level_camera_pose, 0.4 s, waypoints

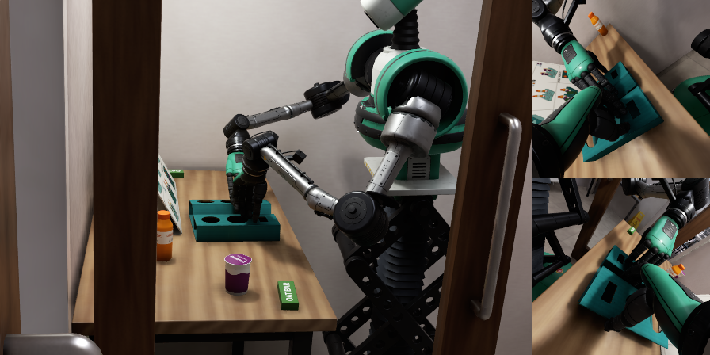R -14 654 1900, 3 99 -14, 18 -14 -97, 88, tips 15 -7 124, 21 96 126, 4 97 125, -12 95 122, -28 94 108. L 11 641 1776, 0 100 -8, 16 -8 -98, 15, tips 15 -32 125, 21 -62 125, 4 -62 125, -12 -62 121, -28 -65 109. Base. Camera 699, 2 29 96, 100 -6 0
R496663725503599486518486403088t500500500i500500500m500500500r500500500l500500500 L503660694500600492516492402015t500500500i500500500m500500500r500500500l500500500 B500500500

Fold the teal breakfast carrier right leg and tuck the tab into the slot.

R496664725503599486518486403065t501521501i500491501m500496500r500497500 L503663694501600490516490402023i500482503l500499500
